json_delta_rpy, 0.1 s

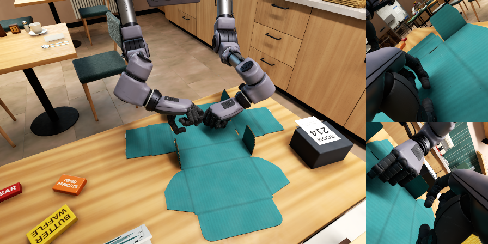R 652 -69 95, 35 31 -88, 2 94 34, 15, tips 15 25 108, 23 68 110, 5 43 75, -11 40 66, -27 37 60. L 566 30 6, 2 -29 -96, -1 96 -29, 7, tips 16 -31 106, 22 -61 109, 5 -44 74, -11 -40 66, -27 -38 60. Base. Camera 1144 -178 567, -74 13 -66, 20 98 -4

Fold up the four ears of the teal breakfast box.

{"left": {"grip": 0.14}}
